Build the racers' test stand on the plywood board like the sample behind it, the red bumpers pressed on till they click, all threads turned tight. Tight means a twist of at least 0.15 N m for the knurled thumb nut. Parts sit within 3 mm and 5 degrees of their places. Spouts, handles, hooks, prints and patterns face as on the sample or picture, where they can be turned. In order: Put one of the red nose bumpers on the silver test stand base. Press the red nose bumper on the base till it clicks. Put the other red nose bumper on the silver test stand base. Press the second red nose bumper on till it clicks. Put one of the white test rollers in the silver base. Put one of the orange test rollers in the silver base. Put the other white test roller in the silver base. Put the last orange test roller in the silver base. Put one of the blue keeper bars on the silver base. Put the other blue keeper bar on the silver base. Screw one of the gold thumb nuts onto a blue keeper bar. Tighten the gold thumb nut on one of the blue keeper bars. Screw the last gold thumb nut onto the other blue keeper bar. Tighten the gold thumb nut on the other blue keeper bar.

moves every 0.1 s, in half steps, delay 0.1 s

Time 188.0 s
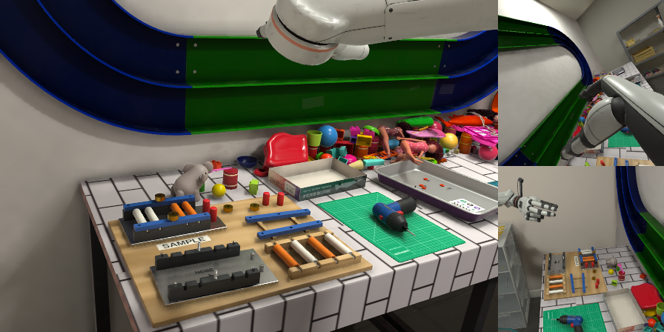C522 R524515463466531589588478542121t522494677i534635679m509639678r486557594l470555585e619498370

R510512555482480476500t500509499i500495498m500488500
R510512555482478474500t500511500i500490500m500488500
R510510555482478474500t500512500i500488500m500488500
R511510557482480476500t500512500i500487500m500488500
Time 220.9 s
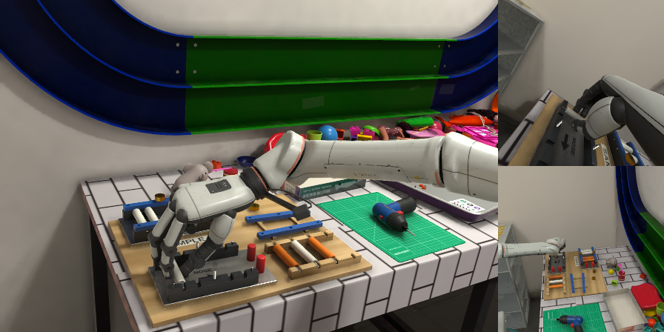C522 R474621427462592492416463460015t521547677i534584679m508583678r485561580l469560572e603556386

R502492499t500498500
R504470499i500502500m500502500r500500501l500500501
R509446502t501500500r500500504l500500504
R534434515501500498500r500498505l501497507
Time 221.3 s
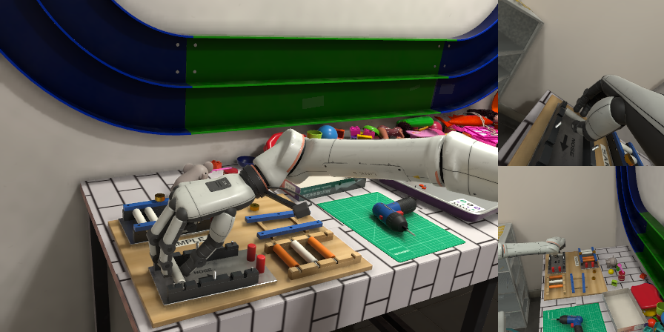C522 R474618427463592492416463460020t521545677i534587679m508586678r485561580l468560573e604556385

R562440527503500495500r500497509l501496508
R584462535504500493500r500498507l501497506
R594488541504498493500r500501505l501500502
R597500544503498491500r500500503l501500502
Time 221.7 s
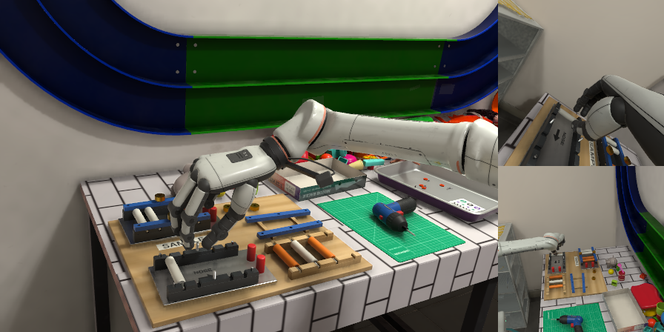C522 R488608434466594495415466460019t522546677i534587678m508587678r486558589l469556581e611554382

R599500544503498491500r500500503l501500502
R598498542503498491500
R598500542503498489500r500499502l501500502
R601500543503498489500t499500500
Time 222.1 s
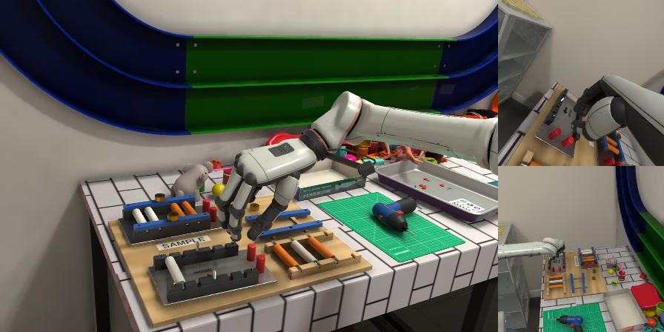C522 R509608443470595497414472458019t522546677i534587678m508587678r486558593l470556583e616553380

R599500544503498489500
R599500544503498489500
R596502542503498489500
R594514541503500489500
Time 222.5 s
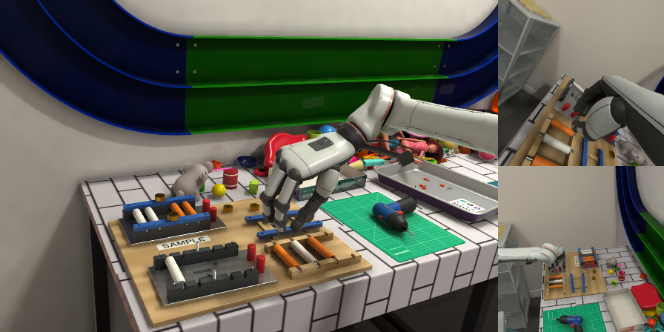C522 R530608453475597499413477456020t521546677i534587678m508587678r486557594l470556585e618553380

R586528537503500491500
R557546525502498493500
R526554511
R507538502
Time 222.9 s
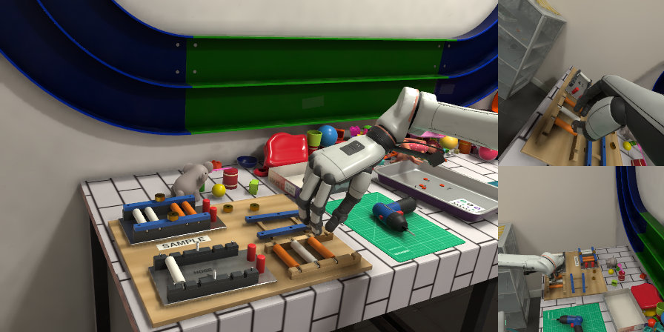C522 R545615460479598501412482456020t521546677i534587678m508587678r486557594l470556585e619553381

hold
R502500499499500498500
hold
R500502500
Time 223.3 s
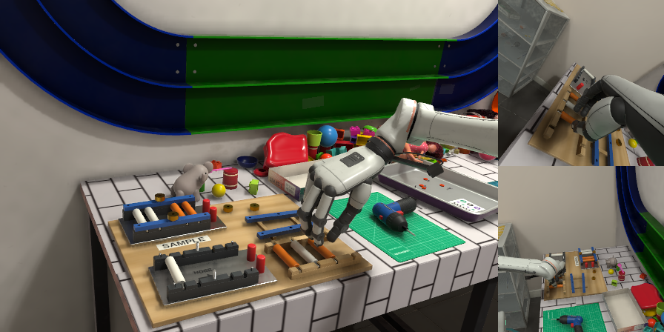C522 R546618460480598501412483456020t521546677i534587678m508587678r486557594l470556585e619553382

R499514498
R500528500499500498500
R500530500
R498522501t500503500i500496500m501497500
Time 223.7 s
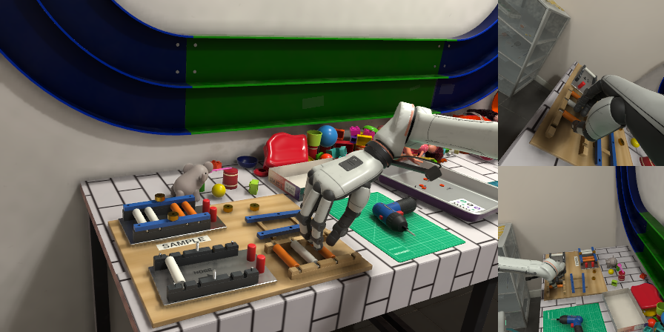C522 R546622460482598500412484456020t521546677i534587678m508587678r486557594l470556585e619554383

R500510500t500505500i500494500m501494500
R502504499i500493500
Rt500501499i500498499m500499499
Rt501505498i499497498m499498498r500500499l500500499
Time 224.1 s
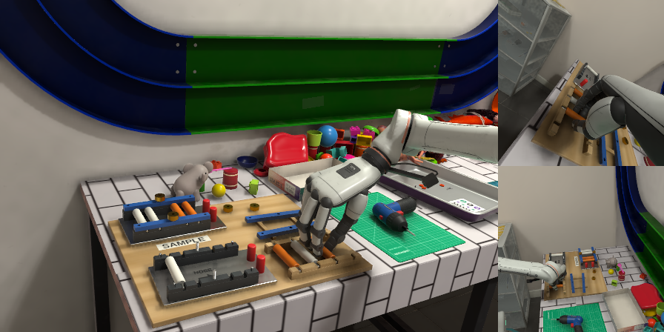C522 R545624460481598500412483456014t521548677i534583679m510583679r486557594l470556585e619554383

Rt501509497i499496498m499497498r500500496l500500496
Rt501511497i499495498m499495498l501500496
R500496500r500500496l501501496
R499474498t501509498i499494498r500500496l501501496
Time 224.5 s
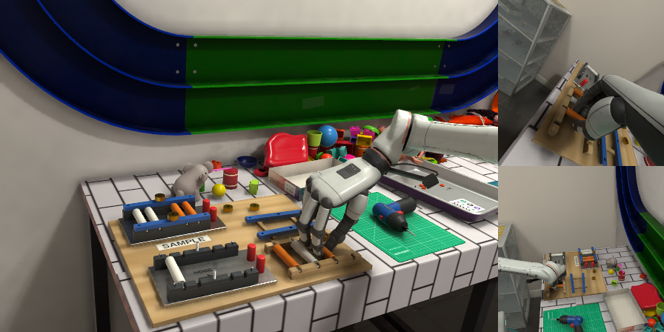C522 R545625460481598500412484456013t521549676i534583678m509583678r486557590l470556581e619554383

R494452495r500501496
R473440487499500504500i499495499r500501496l501501497
R447444476496500507500r500501496l500501497
R427464465495502510500
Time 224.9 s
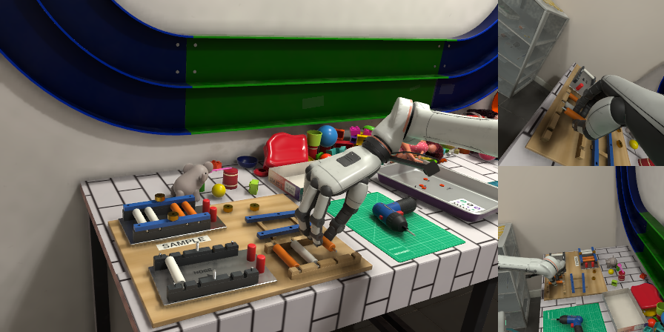C522 R541615458480598500412482456012t521549676i534582678m508583678r486558585l470557577e618553382

R415488461495504512500t501510497r500501496l500501497
R411500460495504512500
R410500458495502512500
R413500459496502514500r499502498l500501498
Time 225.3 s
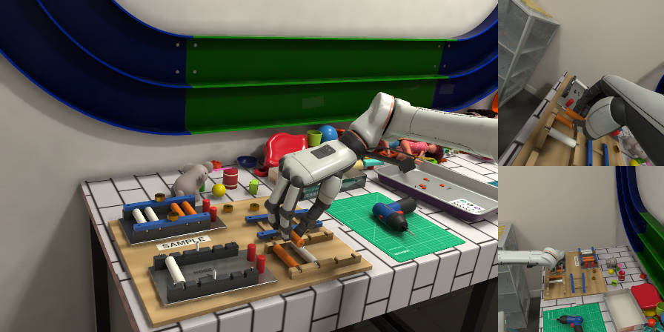C522 R522612450474596496413474459012t521549676i534582678m508583678r486559581l469558574e616553381

R410500458496504514500
R412502457498504513500
R417504460498502513500
R433512470497502509500
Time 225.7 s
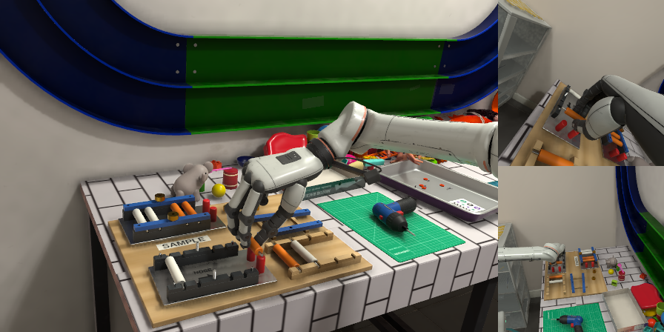C522 R503612440467594494414467461012t521549676i534582678m508583678r486560580l469559572e613554381

R454518480498502507500
R478514490
R494504495
hold
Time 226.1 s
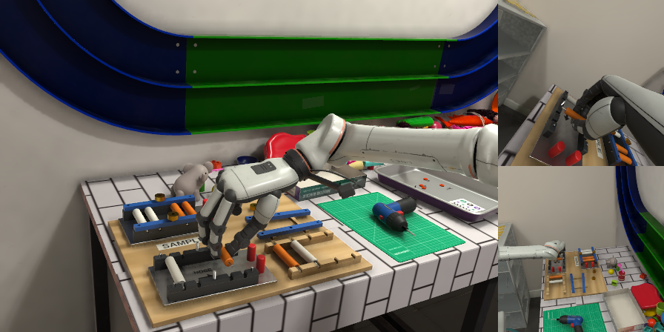C522 R494615436464593493415464462012t521549676i534582678m508583678r486560580l469559572e612554382

hold
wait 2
R502498501
hold
hold
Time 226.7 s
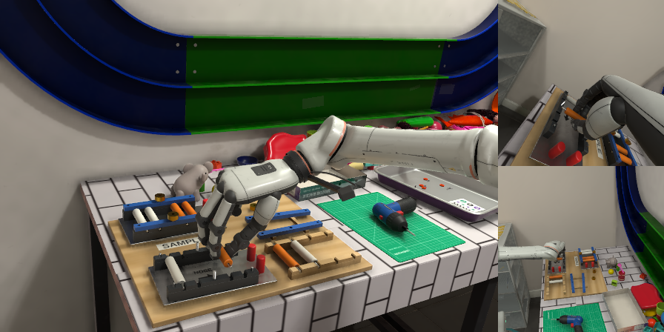C522 R494615437463593493415463462012t521549676i534582678m508583678r486560580l469559572e612554382

hold
R502510499
R504522499
R504526499500502500500
R502522499
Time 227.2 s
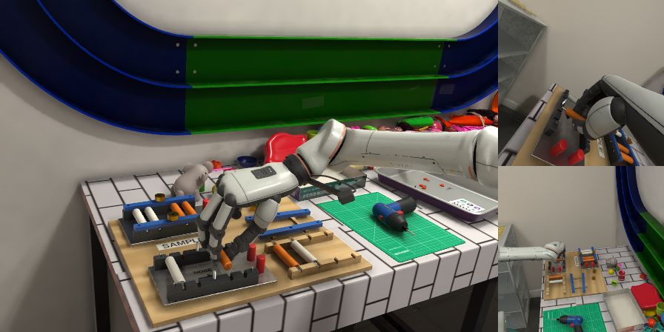C522 R494619437463593493415463462012t521549676i534582678m508583678r486560580l469559572e612554382

R502512499
R502504499
hold
hold
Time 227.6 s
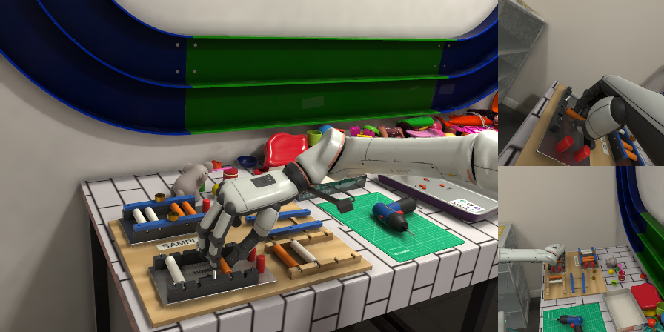C522 R494621437463593493415463463012t521549676i534582678m508583678r486560580l469559572e612554382

R502500499t500505499i500497499m500498499
Rt499500500i500499500m500499500
Rt500499500i500501500m500501500
R502498499t500499500i500502500m500502500
R502496499t500498500i500503500m500503500
R502492499
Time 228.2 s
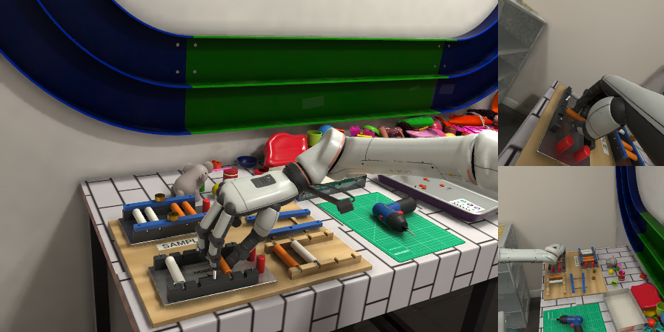C522 R494621437463593493415463463016t521547677i534584678m509585678r486560580l469559572e612554382

R502470499i500502500r500500501l500500501
R509446503501498498500t501500500i500502500m500501500r500497504l500499502
R534434515503498495500r500497509l501497508
R562442527505498490500r500499506l501498505
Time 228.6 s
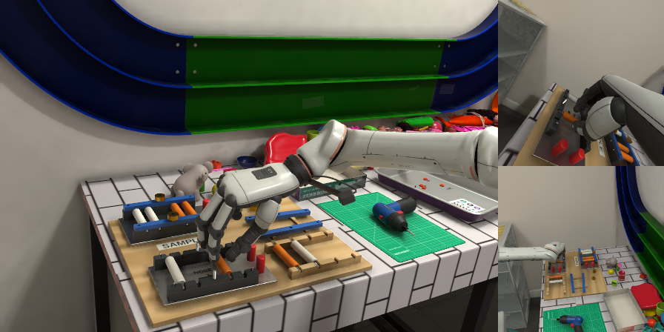C522 R496614437464593494415465462020t521546677i534587679m509587678r486558582l468559574e613554381

R586464535505496488500r500499504l501498507
R598486542505496488500r500500503l501499506
R601498545504496486500
R601502543506496486500r500500503
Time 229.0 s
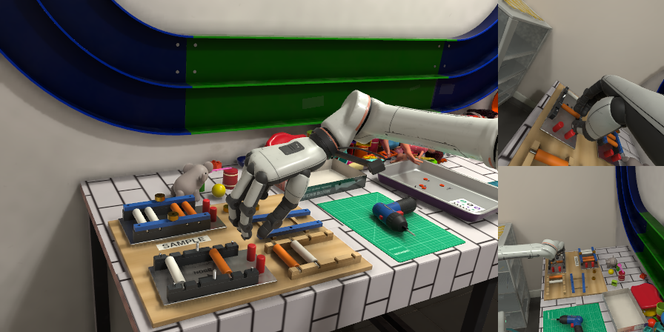C522 R514608446471596497413472459020t521546677i534587679m509587678r486557589l470556582e617553380

R599510544506496486500r500500503
R591524539504496486500r500500503
R560544526503498489500
R528554510502498491500
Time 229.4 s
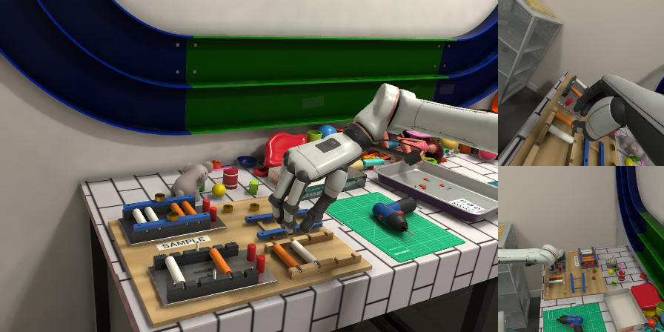C522 R534611455478598501412481456020t521546677i534587679m509587678r486557593l470556584e618553380

R509538502r500500501
hold
R502500499
hold
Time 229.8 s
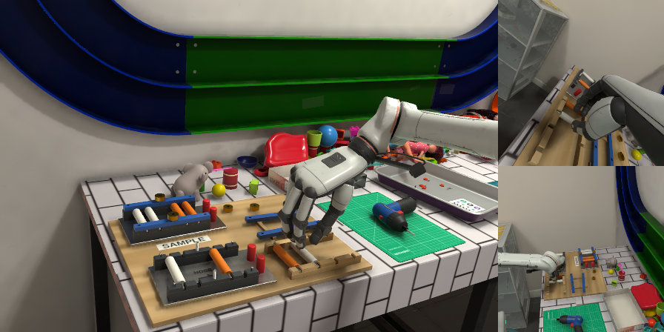C522 R536617455481598501412483455020t521546677i534587679m509587678r486557594l470556584e618553381

hold
hold
R500516500
R500530500
R499532498
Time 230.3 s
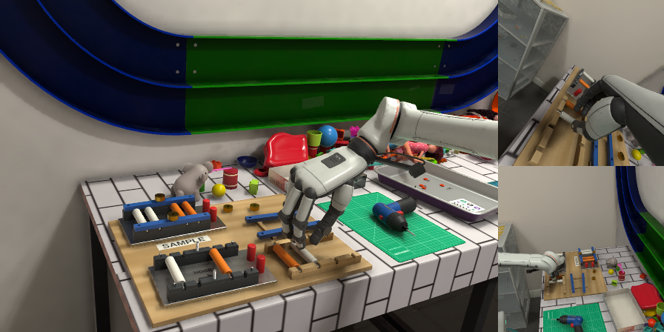C522 R536620455482598501412484455020t521546677i534587679m509587678r486557594l470556584e618553381

R499522498t500503500i500495500m500497500
R501512498t500505500i500493500m500495500
R502504499t500505500i500493499m500495500
Rt500500499i500498499m500495500
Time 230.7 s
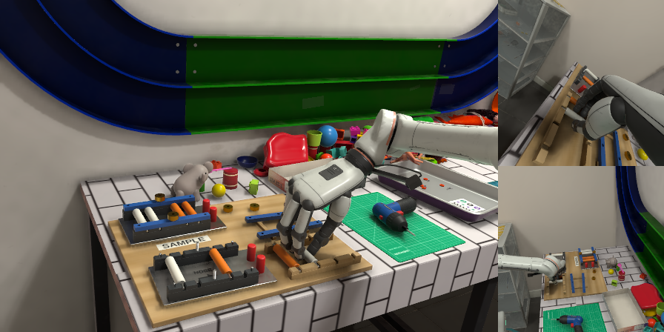C522 R536624455481598501412484455014t521548677i534583679m509584678r486557594l470556584e618553381

Rt500503499i499496499m500499499
Rt501507498i499495499m500498499r500500497l500500498
Rt501512497i498493498m500497497r500500496l501500496
R502496499m500496498r500500496
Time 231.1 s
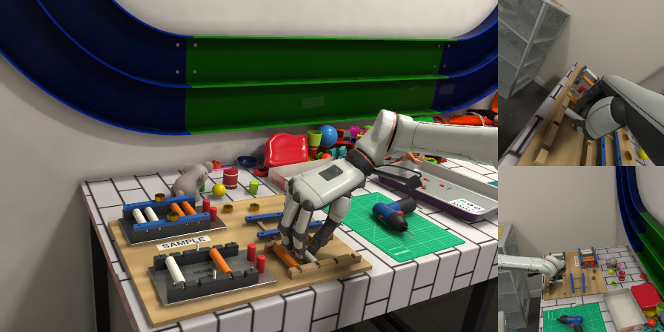C522 R536624455481598501412484455012t521549677i534582679m509583678r486557592l470556583e618553381

R500474500i499493498m500495498r500500496l501501496
R495448497499500502500r500500496l501501496
R470438484496500507500r500501496
R441446472494502514500r500501496l500501497
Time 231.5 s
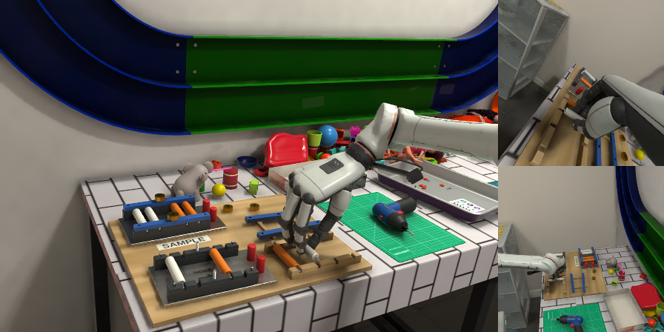C522 R534617455480598500412482455011t521549677i534582679m509582678r486557587l470557578e618553381

R420468463493502517500r500501496l500501497
R411490460491502519500
R408502459491502519500r499501496l500501497
R408502459492502521500
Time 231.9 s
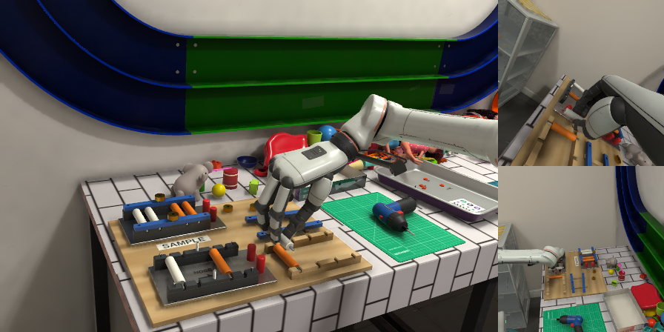C522 R516612447469595495414470458011t521549677i534582679m509582678r486558583l470558575e616554381

R406500457492502521500
R408502457492504521500r500502499l500501499
R408502459492504521500
R411506460492502521500
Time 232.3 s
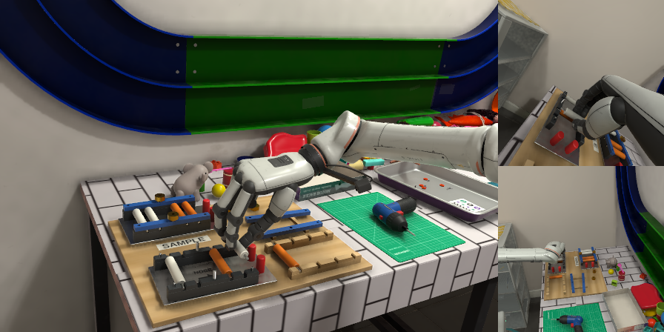C522 R495612437457590489419456462011t521549677i534582679m509582678r486559580l469559573e612554383

R428514467494502516500t502511497r499502499
R451520477
R475514487500502506500
hold
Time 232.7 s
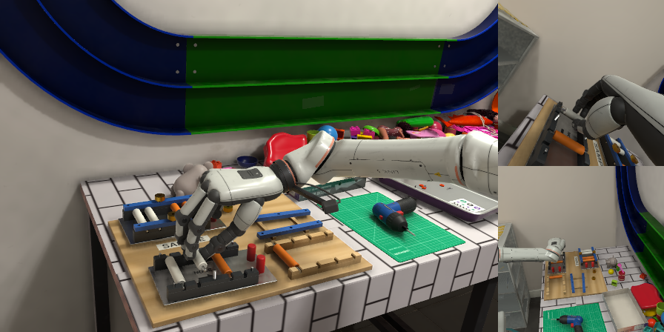C522 R481615431450586486422449464011t521549677i534582679m509582678r485561579l469560572e608555385

hold
hold
R504508499499500502500
R504520499
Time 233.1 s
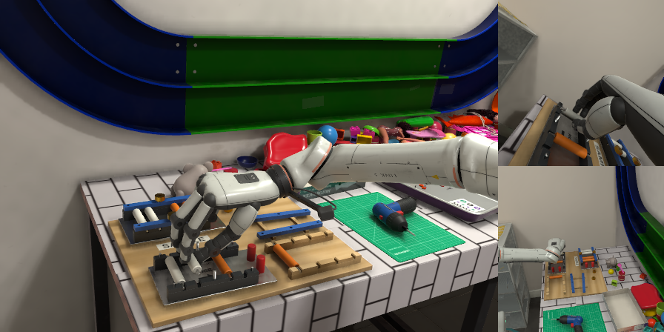C522 R481615431449585487423448464011t521549677i534582679m509582678r485561579l469560572e608555384

R504526499499502502500
R501524498
R501514498500500500500
hold
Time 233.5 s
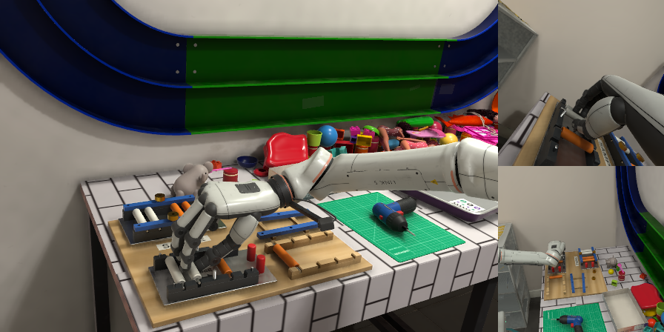C522 R481621430447584486423446465011t521549677i534581679m509582678r485561579l469560572e608555385

hold
hold
Rt501509497i499495498m500497498
R500500500t501504499i499498499m500499499
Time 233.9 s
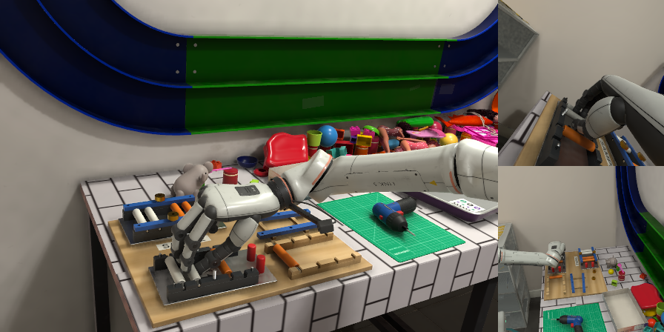C522 R481621430448584486423447465011t521549677i534581679m509582678r485561579l469560572e608555385

Rt500499500i500501500m500501500
R502498499t500499500
R502496499t500499500i500503500m500502500
R502492499t500498500i500503500m500503500
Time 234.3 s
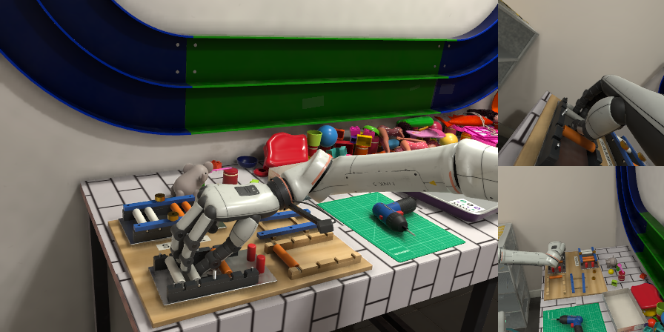C522 R481621430448584486423447465014t521547677i534582678m509583678r485561579l469560572e608555385

R502474499t500497500i500504500m500504500
R507454502t500498500i500504500r500499502l500499502
R526440511502498491500t500501500l500500504
R551438522504496484500t500501500r500497508l500498505
